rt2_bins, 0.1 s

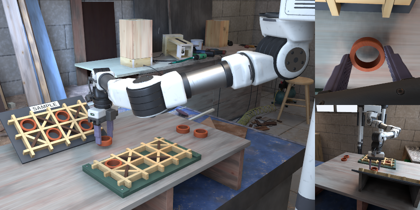R 808 41 35, 1 0 -100, -1 -100 0, 53. Base. Camera 91 888 515, 48 -82 -31, -86 -51 1

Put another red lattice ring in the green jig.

0 115 128 137 128 128 128 154 128 128 128
